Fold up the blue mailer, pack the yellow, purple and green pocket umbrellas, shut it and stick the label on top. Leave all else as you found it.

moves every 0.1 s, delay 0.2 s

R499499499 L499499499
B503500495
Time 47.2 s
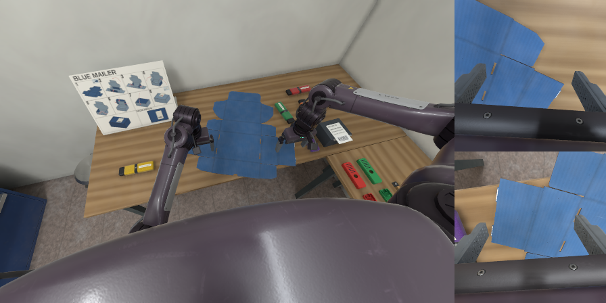C560 R569657340500600500403500478110e614559290 L469654332500600500403500478110e451618245 E488560

B512500483
B524499467
L500501502 B534499453
B540498443
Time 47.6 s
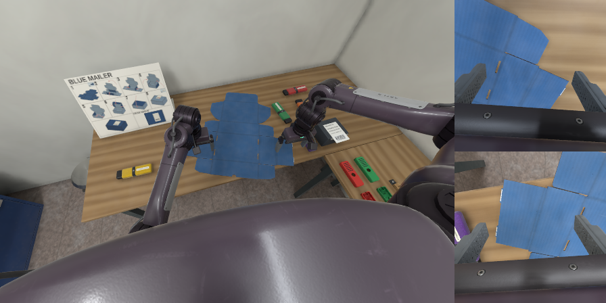C560 R569657341500600500403500478110e614560292 L469653333500600500403500478110e451618245 E488560

B543498439
B543498440
B538498446
B530498456
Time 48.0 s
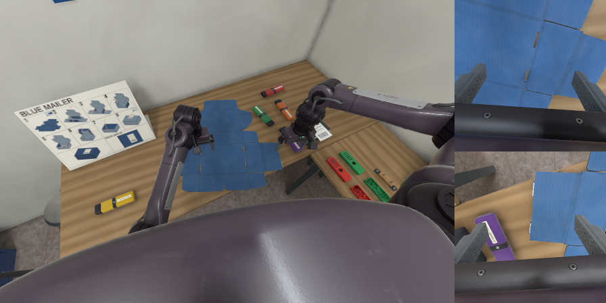C560 R569657340500600499403500478110e613559290 L470654332500600500403500478110e452618241 E488560

B520499470
B509500486
hold
hold
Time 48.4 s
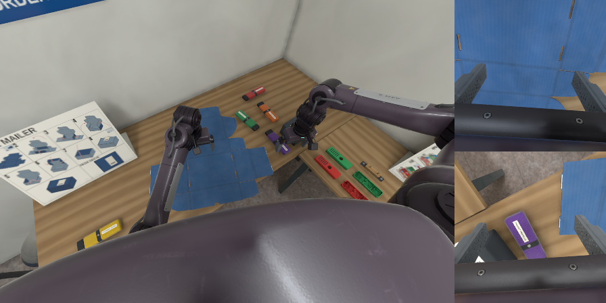C560 R569657339500600500403500478110e614559288 L469654331500600500403500478110e451618243 E488560

hold
hold
hold
hold
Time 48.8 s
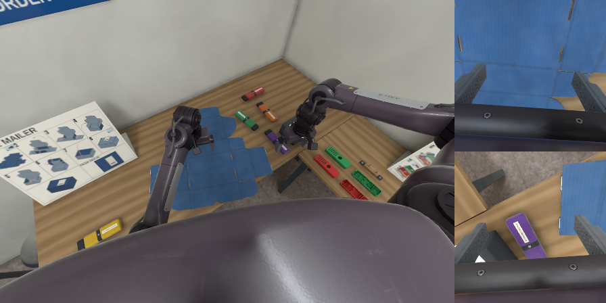C560 R569657340500600500403500478110e615559291 L469654332500600500403500478110e451618246 E488560

hold
hold
hold
hold
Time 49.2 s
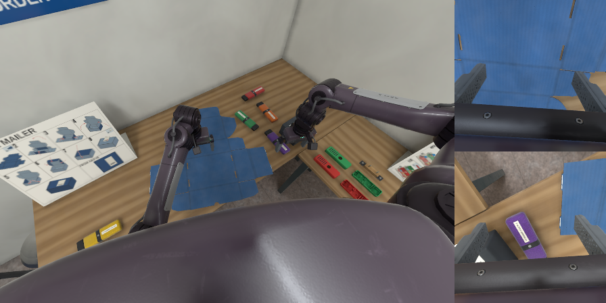C560 R568657340500600500403500478110e614559290 L469654332500600500403500478110e451618245 E488560

E512497
E533492
E550487
E548488
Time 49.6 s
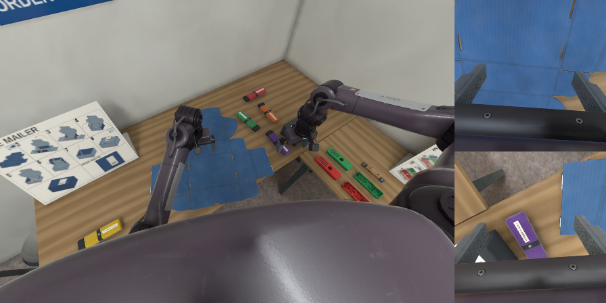C560 R571657338500600500402500480110e616559287 L472654333500600500402500480110e452618246 E489560

hold
hold
hold
hold
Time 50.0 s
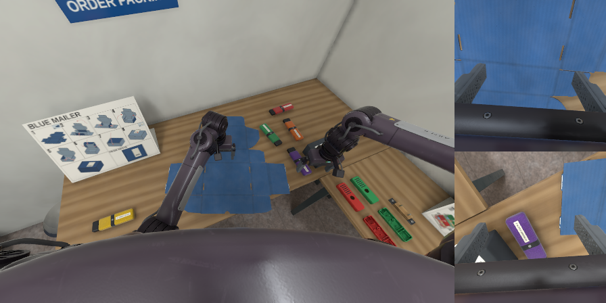C557 R590658323500600500400500498110e624560265 L491655336500600500400500498110e456619254 E500558

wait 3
L499499500
L500495504503501500500
L502489512507503501500
L504481521512506503500
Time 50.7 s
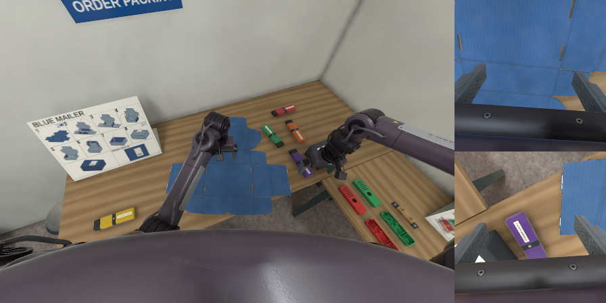C557 R591658322500600500400500499110e625560263 L492655336500600500400500499110e456619255 E500557

L507473529518509503500
L511465535522512504500
L516457536525515504500
L522451535528518504500
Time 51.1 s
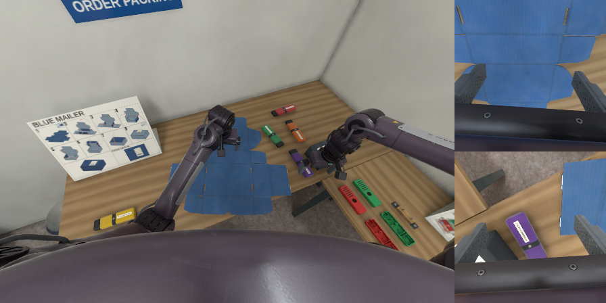C557 R591658322500600500400500499110e625560263 L495645347497597522401494509110e452618259 E500557

L528449529529522505500
L533450520528525506500e472478533
L535457508526528507500e469473533
L534468496522531508500e466469531
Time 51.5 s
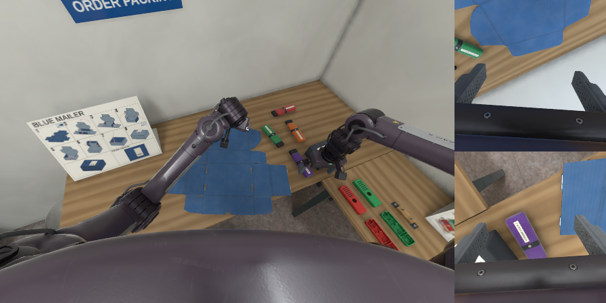C557 R591658322500600500400500499110e625560263 L506624361502580561408477533110e441612271 E500557

L529481484518533509500e464464528
L520496474512533511500e463460525
L508511466506532513500e464458520
L493523461500530515500e465456515
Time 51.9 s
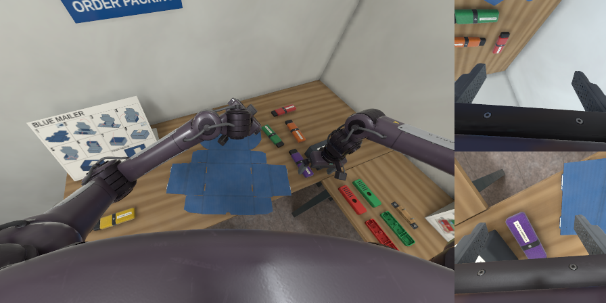C557 R591658322500600500400500499110e625560263 L520613358526559576436451559110e426599285 E500557

L475533458495526517500e466455509
L458539457490521518500e467454504
L443540456485517519500e469456499
L432537456482512519500e471459494
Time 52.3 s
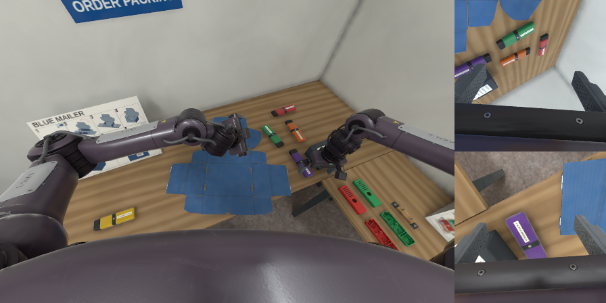C557 R591658322500600500400500499110e625560263 L514624342540569561479443579110e410579291 E500557

L427531456481506518500e476462491
L426524456481502517500e477466488
L430518457481499516500e480472488
L437511459482497514500e484477488
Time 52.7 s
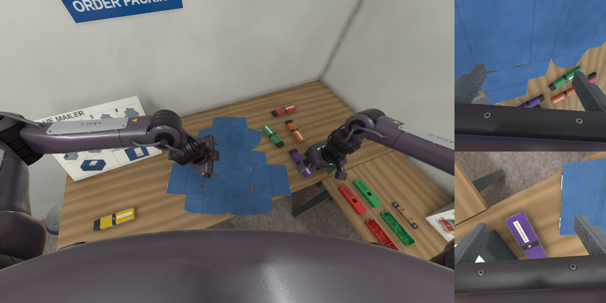C557 R591658322500600500400500499110e625560263 L486639322525590534504464593110e397561288 E500557

L445506462484496512500e487479489
L455502466486496509500e489485488
L466500472489496507500e492490491
L476499479492497505500e496492495
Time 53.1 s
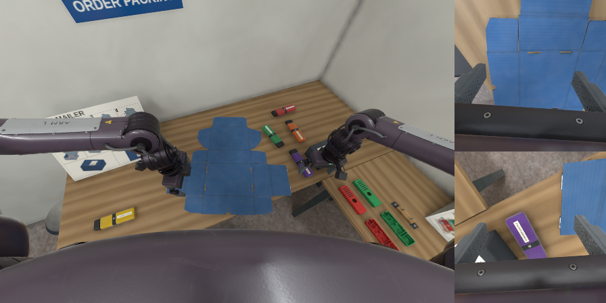C557 R591658322500600500400500499110e625560263 L460644305507599510505489599110e389550282 E500557

L486499487495498503500
L494500494
hold
hold
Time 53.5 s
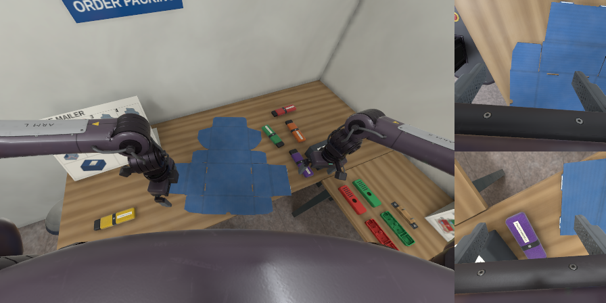C557 R591658322500600500400500499110e625560264 L451644297500600500501500600110e385547278 E500557

L500499499
hold
hold
L499499498
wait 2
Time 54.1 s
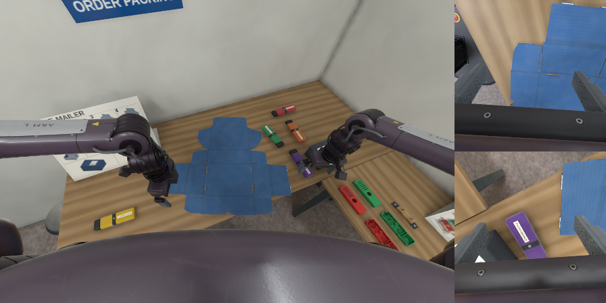C557 R591658322500600500400500499110e625560263 L451644297500600500501500600110e385547278 E500557

L500499499
R496499499500498500500
R486496498500490501500
R471492496501479501500e496497510
R457487491502467501500e494492515
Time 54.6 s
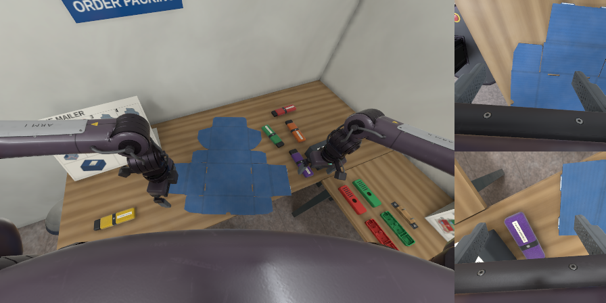C557 R590658322500600500400500496110e625561264 L451643297500600500501500600110e385547278 E500557

R448484485502457501500e492488519
R446482477502450501500e491487519
R451481469501447500500e491483519
R460482464501448499500e490481518
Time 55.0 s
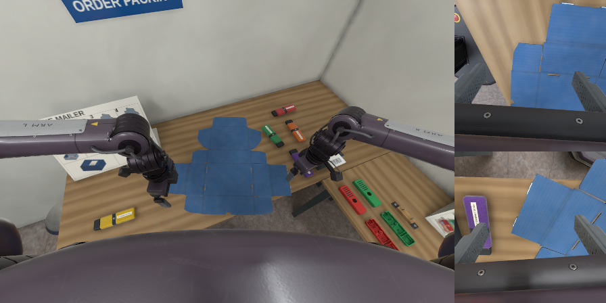C557 R571652317498600501417499444110e623557269 L451643297500600500501500600110e385547278 E500557

R471485463500453499500e492480516
R481488466499461498500e491482513
R490491474499472498500e493487509
R495495484499484499500e497493504 Le501499502
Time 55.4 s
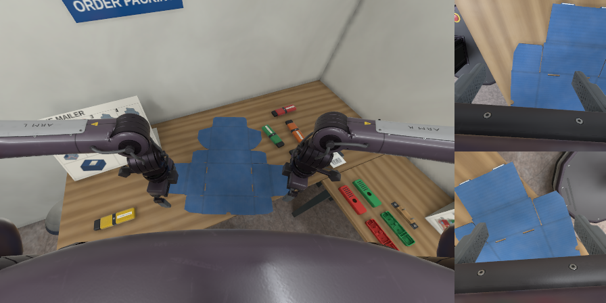C557 R555645302499600501478500402110e620549276 L451643297500600500501500600110e385547278 E500557

R498498493500494500500e498497502
R500499498500499500500e500498501
hold
hold
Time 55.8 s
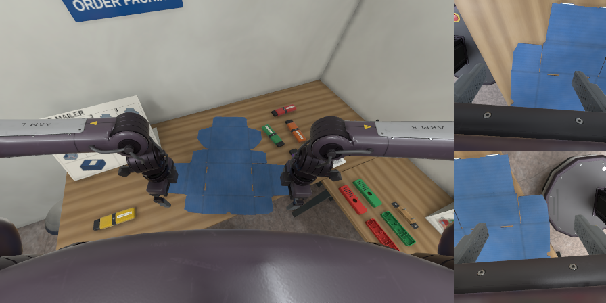C557 R553643297500600500499500400110e618544278 L451643297500600500501500600110e385546278 E500557

R493507507500500503480 L507506494500500501460
R486513517500500505500 L517512489
R479520526500500507500 L527519484500500500500
R473525533500500509500 L533523481
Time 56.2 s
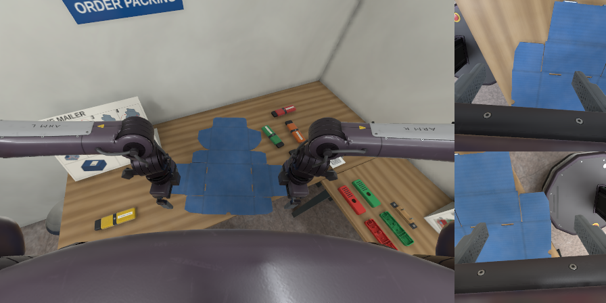C557 R551646299497600500500500400110e618547279 L453646296500600500501500600110e387548280 E500557

R471527535501500510500 L537526479
R470527535501500511500 L538527478
R469527535501500511500e479517519 L538526477e543527523
R470527536501500511500e476518519 L538526477e545525520
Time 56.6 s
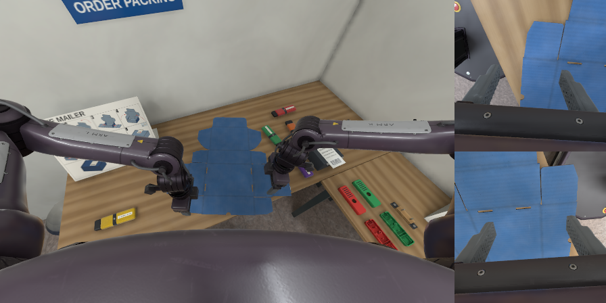C557 R539658313484599500500500400090e611553286 L468657287500600500501500600070e399556291 E500557

R470527536501500511500e474523517 L538526477
R470527536501501511500e473524515 L537526478
R472526533500501510500 L533525480
R475524528500500509500 L528524483
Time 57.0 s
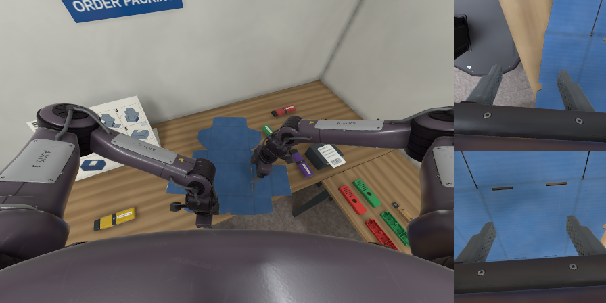C557 R526669329469595500500500400090e601560293 L485668278500600500501500600070e419567300 E500557

R482521519501500506500 L517523488
R490519509 L508523494
R496518503501500501500 L502522498
R499517500 L500519499
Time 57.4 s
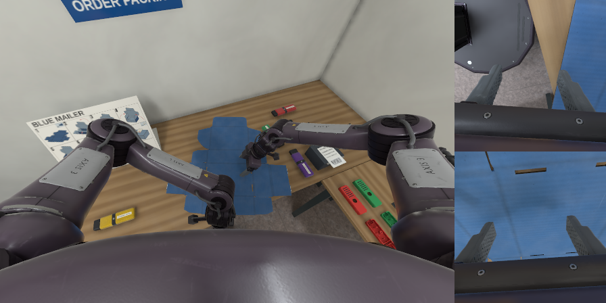C557 R516680340458591500500499400090e589570297 L495679272499600500501500600070e434578300 E500557

R500516497 L499511499
R500513496
R500508496
hold
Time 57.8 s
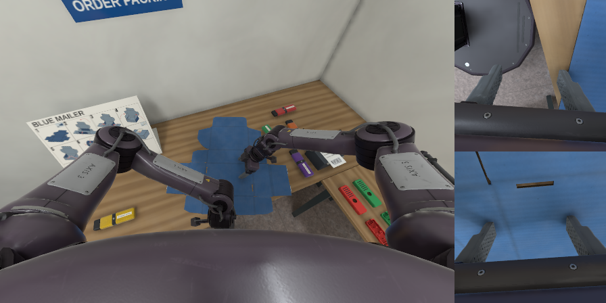C557 R516686340458591500500500400090e586575298 L496685272500600500501500600070e435582298 E500557

hold
hold
hold
hold
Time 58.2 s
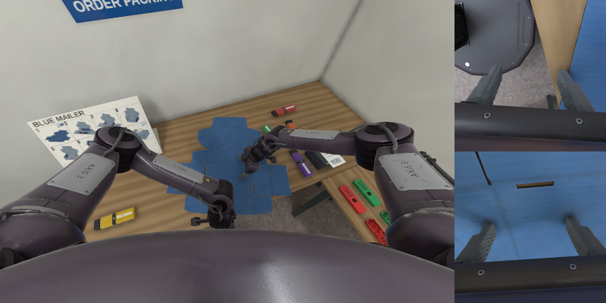C557 R516687341457590500500500400090e585575298 L496685273500600500501500600070e435582299 E500557

L499500501
hold
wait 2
L500505499
L500511500
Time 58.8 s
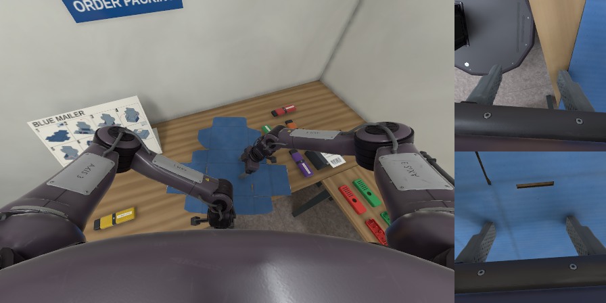C557 R516686341457590500500500400090e585575298 L496685273500600500501500600070e434582299 E500557

L500508503
L500502506
L500500509
L499500509
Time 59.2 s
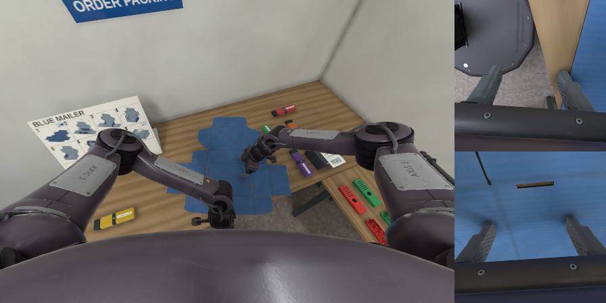C557 R516686341457590500500500400090e585575298 L496688273500600500501500600070e435583298 E500557

hold
L499500507
L500495506502499500500e501494503
L500489506505499500500
